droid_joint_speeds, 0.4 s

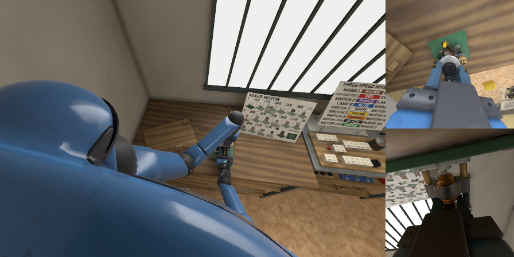R joints -37 3 51 -157 -37 -19, 519 51 92, 92 40 -3, -40 92 -1, 32. L joints -20 20 85 0 -105 16, 523 52 166, 0 0 -100, -8 -100 0, 39. Torso joints 830. Base. Head 30 58. Camera 90 34 922, 46 27 -85, 50 -87 0

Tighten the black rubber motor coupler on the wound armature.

[0.00, 0.00, 0.00, 0.00, 0.00, 0.00, 1.00, 0.00, 0.00, 0.01, -0.01, 0.00, 2.08, 0.58, 0.000, 0.000, 0.000, 0.000, 0.00, 0.00]
